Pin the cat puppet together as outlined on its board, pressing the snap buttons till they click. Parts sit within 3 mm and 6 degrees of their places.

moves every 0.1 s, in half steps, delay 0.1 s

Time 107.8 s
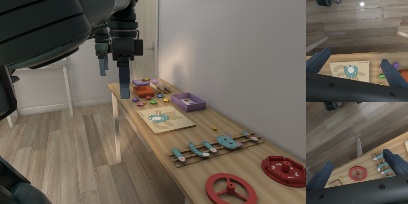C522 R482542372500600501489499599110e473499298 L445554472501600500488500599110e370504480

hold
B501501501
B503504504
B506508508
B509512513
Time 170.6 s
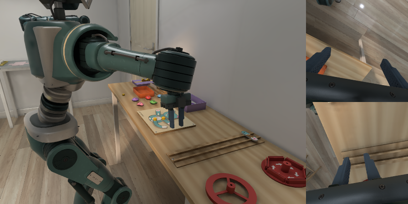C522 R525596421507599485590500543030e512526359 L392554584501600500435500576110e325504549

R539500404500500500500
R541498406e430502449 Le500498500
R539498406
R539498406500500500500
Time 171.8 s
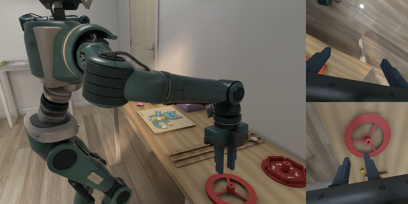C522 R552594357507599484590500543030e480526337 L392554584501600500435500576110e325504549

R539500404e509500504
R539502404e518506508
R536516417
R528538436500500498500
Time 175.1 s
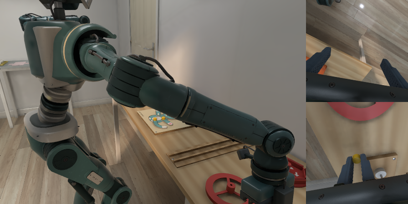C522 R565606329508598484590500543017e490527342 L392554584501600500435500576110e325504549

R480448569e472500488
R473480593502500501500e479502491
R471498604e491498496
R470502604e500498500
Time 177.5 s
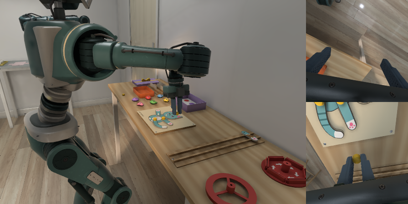C522 R526597457507598484590500543017e529526393 L392554584501600500435500576110e325504549

R473510601
R474520597
R478538581501500498500
R485554559e491524564
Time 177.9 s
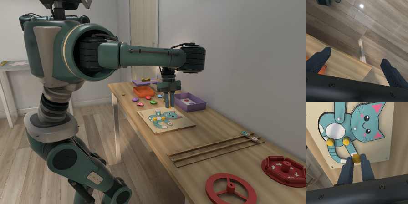C522 R520599479507598484590501543017e531529416 L392554584501600500435500576110e325504549

R493552530e492520537
R498538511
R500520502
hold
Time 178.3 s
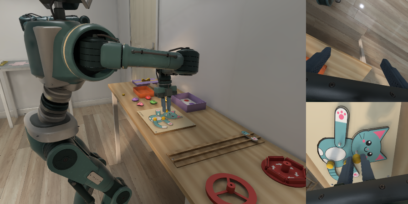C522 R517610488507599484590500543017e529534426 L392554584501600500435500576110e325504549

hold
hold
R500502500
R500508500
R500512500
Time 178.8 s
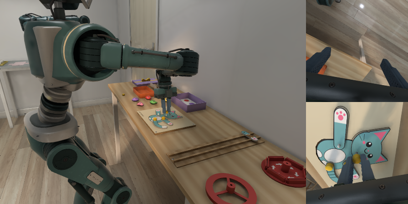C522 R517611488507599485590500543017e529534426 L392554584501600500435500576110e325504549

R502510500
R502510500
R500512500
R500512500
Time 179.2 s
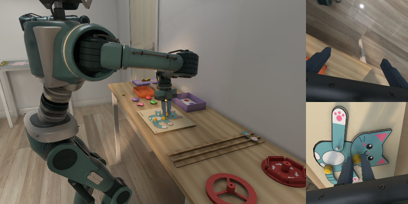C522 R517614488507599485590500543017e529536426 L392554584501600500435500576110e325504549

R500512500
R500510500
R500514498
R500520498
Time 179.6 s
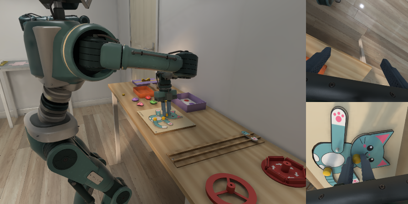C522 R517615488508599485590500543017e529536427 L392554584501600500435500576110e325504549

R500524498
R500528498
R502502500
hold
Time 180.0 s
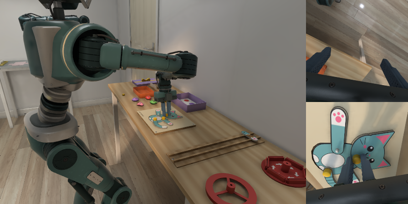C522 R517615488508599485590500543017e529537427 L392554584501600500435500576110e325504549

R500500500
R500500500
hold
hold
R500500500500500500513
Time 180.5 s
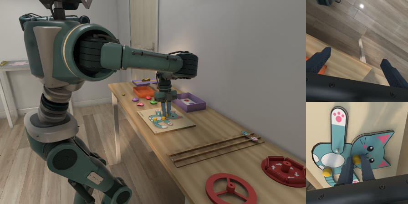C522 R517615488507599485590500543017e529537426 L392554584501600500435500576110e325504549

hold
hold
hold
R500496498
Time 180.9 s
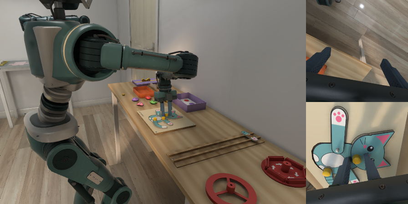C522 R517615488507599485590500543030e529537426 L392554584501600500435500576110e325504549

R500484500
R500466500
R503446495500500502500
R509432487505500503500
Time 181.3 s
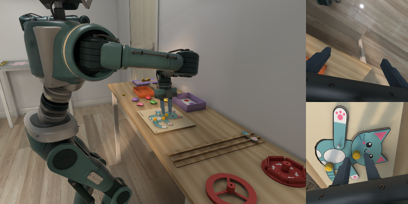C522 R517610488507599485590500543030e529535426 L392554584501600500435500576110e325504549

R525430469507500502500
R540438451507500504500
R551460438505500505500
R559482430505500505500
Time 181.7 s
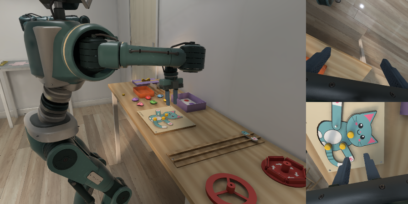C522 R526595478505599490590500543030e531527409 L392554584501600500435500576110e325504549

R560494426507500504500
R562496425507500502500
R562498425507500502500
R561500428507500502500
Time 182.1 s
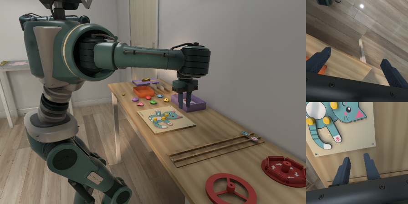C522 R538594463502600495590500543030e530527394 L392554584501600500435500576110e325504549

R556500435507500502500e482490443
R547498446505500503500e484490459
R532498461
R519500477502500500500
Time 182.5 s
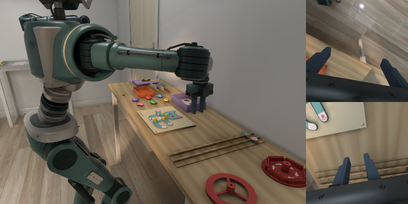C522 R551593449500600499590500543030e525526380 L392554584501600500435500576110e325504549

R510500489
hold
hold
hold
L500502500
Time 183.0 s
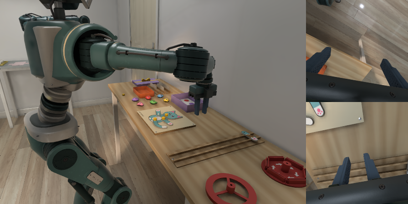C522 R552593448500600500590500543030e525526379 L392554584501600500435500576110e325504549

L502508501498498499500
L507516502497496497500e499516506
L511524502495494495500e500526510
L516532500492494492500e503534514
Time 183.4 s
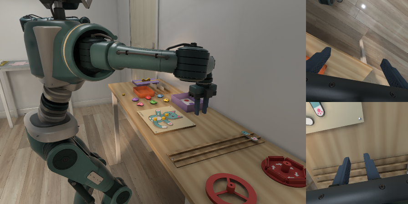C522 R552593448501600500590500543030e525526379 L393556584502600499433503575110e325505550

L525542500491492490500e506542517
L534548498490492492500e514546523
L542554496488494493500e521548528
L552558494488494493500e526550531
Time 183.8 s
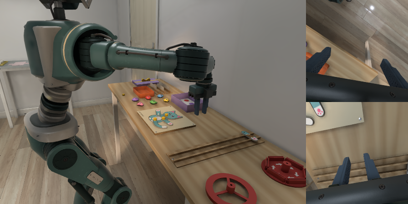C522 R552594448501600500590500543030e525526379 L399566584509599491430513570110e327514554

L561558489490496492500e535548533
L568556484490498494500e541548533
L573552480491500498500
L577548479496502499500e562544536
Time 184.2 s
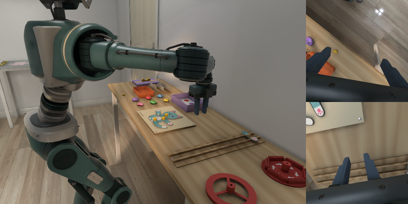C522 R552593448501600500590500543030e525526379 L413578581514598483429522567110e335525561

L577544477499504502500e566516536
L575534478503506503500e566490534
L570532481505506505500e571490530
L560526485508508506500e568490525
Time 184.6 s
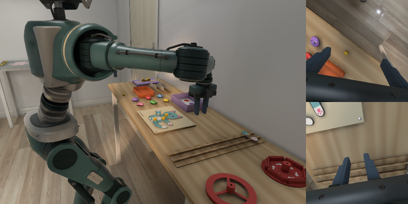C522 R552593448501600500590500543030e525526379 L430588577512598482431521569110e349530569

L553522489510508508500e567484521
L546514495514506507500e561480516
L537510499514504507500e552476512
L530506503514504507500e546478510
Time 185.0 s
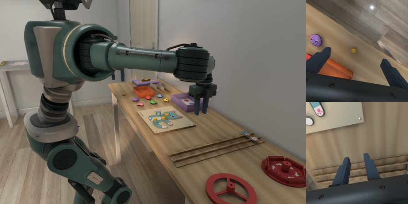C522 R552593448501600500590500543030e525526379 L443592575504600491434509574110e367526574

Re500500498 L524502505514504505500e538478505
L515502505509502504500e525480502
L510500506507502502500e521486501
L505500503504500501500
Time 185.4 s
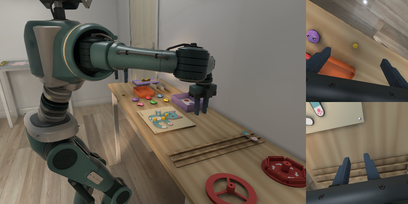C522 R552594448500600500590500543030e525526379 L447593576500600499435501576110e373521575

L502500501
hold
hold
L500510500500500500460
L500524498500500500460
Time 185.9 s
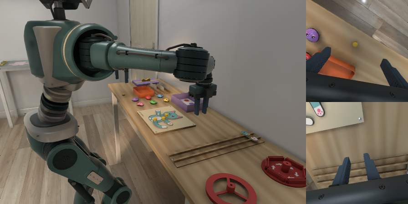C522 R552593448501600500590500543030e525526379 L447593576500600500435500576110e374521575

L500540498500502502460
L500554500500502500460
L500562500500500500460
L500560500500500500460
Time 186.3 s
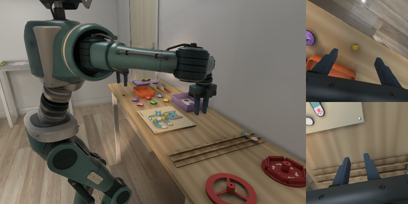C522 R552593448501600500590500543030e525526379 L447603576500600500435500576072e376526575

L500544500500500500462
L500528500
L500512500
hold
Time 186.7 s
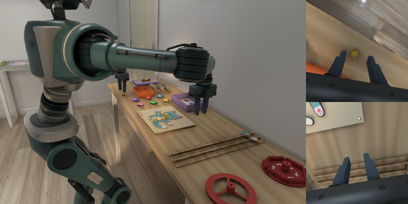C522 R552593448501600500590500543030e525526379 L447611576500600500435500576041e377529575

L500500500
Le500494500
hold
hold
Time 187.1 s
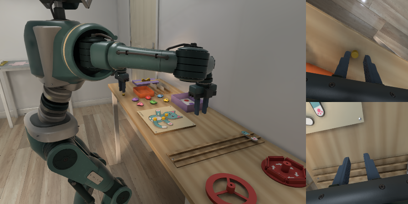C522 R552593448500600500590500543030e525526379 L447612576500600500435500576030e378529575

L504506501
L511510502
L511520502
L506528501
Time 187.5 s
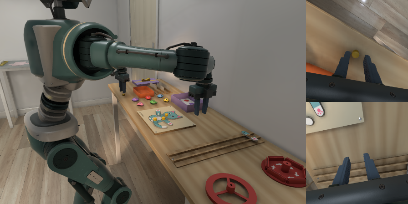C522 R552594448500600500590500543030e525525379 L448613576500600500435500576030e379529575

L502528501
L500520502
L500510500
hold
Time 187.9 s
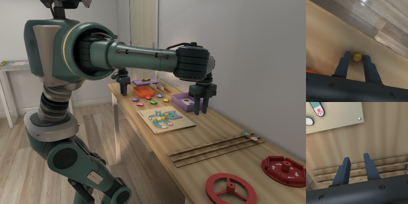C522 R552593448500600500590500543030e525525379 L449618577500600500435500576030e381532575

L500500500
L500500500500500500470
hold
hold
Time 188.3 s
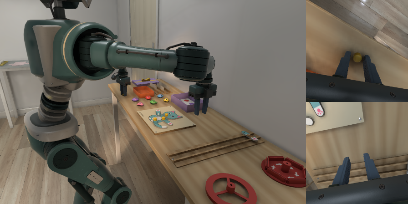C522 R552593448501600500590500543030e525525379 L449619577500600500435500576024e381532575

hold
hold
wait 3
L500486500
L500466500
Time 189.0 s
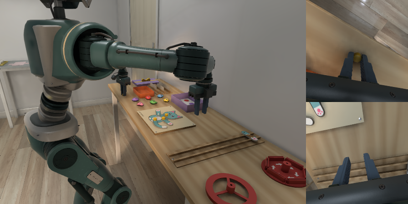C522 R552593448500600500590500543030e525525379 L449618577500600500435500576017e381531575

L504444493
L512430481e497464503
L527436459
L544450436
